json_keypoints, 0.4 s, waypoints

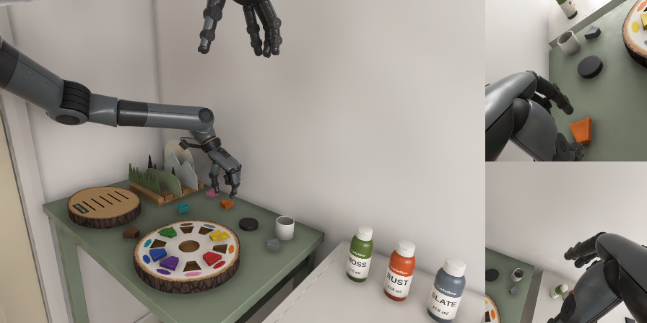R 505 -23 467, 0 0 -100, 100 0 0, 96, tips 17 -13 122, 29 106 123, 6 107 125, -18 107 121. L 653 252 52, -1 0 -100, -52 86 0, 24, tips 17 -18 123, 26 -75 125, 6 -44 75, -13 -40 66. Camera 204 -500 453, 53 78 -33, 83 -55 3
{"right": {"points": [505.4, -22.5, 586.5, 447.4, -22.6, 466.5, 563.4, -22.6, 466.5], "thumb": [16.8, -12.6, 122.0], "index": [29.1, 106.0, 123.5], "middle": [5.6, 106.9, 124.6], "ring": [-18.0, 106.8, 121.1]}, "left": {"points": [653.7, 252.3, 171.5, 641.2, 271.3, 51.6, 664.1, 233.3, 51.4], "thumb": [17.0, -18.4, 123.5], "index": [26.0, -74.6, 125.1], "middle": [5.6, -44.1, 74.8], "ring": [-13.1, -40.1, 66.3]}}

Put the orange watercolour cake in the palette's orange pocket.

{"right": {"points": [504.8, -22.3, 586.8, 446.7, -22.4, 466.8, 562.7, -22.3, 466.8]}, "left": {"points": [656.9, 248.3, 143.8, 644.6, 267.9, 24.0, 667.6, 229.7, 23.7], "thumb": [17.0, -20.0, 123.5], "index": [25.8, -73.1, 125.1], "middle": [5.6, -44.1, 74.9], "ring": [-13.2, -40.0, 66.2]}}
